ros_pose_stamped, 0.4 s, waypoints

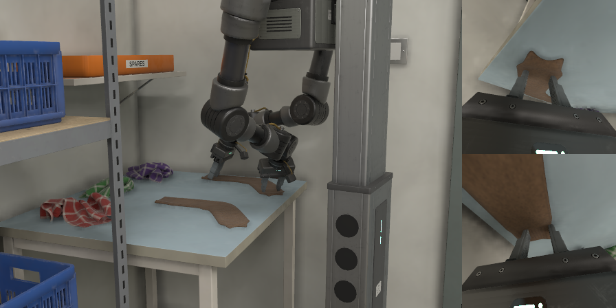R 523 -241 797, 43 7 -90, -16 99 0, 38. L 242 -165 799, 40 -41 -82, 71 70 0, 42. Base. Camera -557 1397 1236, 51 -84 -18, -85 -52 -1
right_pose: {position: {x: 0.5226, y: -0.2414, z: 0.7972}, orientation: {x: -0.078, y: 0.971, z: 0.019, w: 0.224}}
right_gripper: {position: 0.0380}
left_pose: {position: {x: 0.2417, y: -0.1647, z: 0.7986}, orientation: {x: 0.368, y: 0.880, z: -0.115, w: 0.277}}
left_gripper: {position: 0.0418}
base: {forward: 0.0000, left: 0.0000, turn_left: 0.000}

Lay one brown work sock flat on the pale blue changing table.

right_pose: {position: {x: 0.5223, y: -0.2414, z: 0.7958}, orientation: {x: -0.077, y: 0.971, z: 0.019, w: 0.223}}
left_pose: {position: {x: 0.2410, y: -0.1651, z: 0.7969}, orientation: {x: 0.371, y: 0.879, z: -0.117, w: 0.276}}
